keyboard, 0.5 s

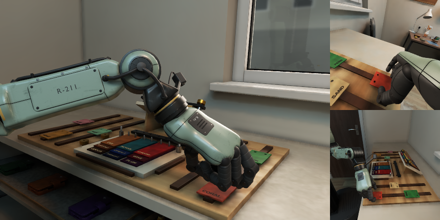R 116 236 496, 22 93 30, 80 0 -59, 35, tips 21 19 135, 20 94 137, 8 52 89, -13 49 80. Camera 277, 0 20 98, 100 -3 0

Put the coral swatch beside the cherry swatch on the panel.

> a2 f15 w1 x1
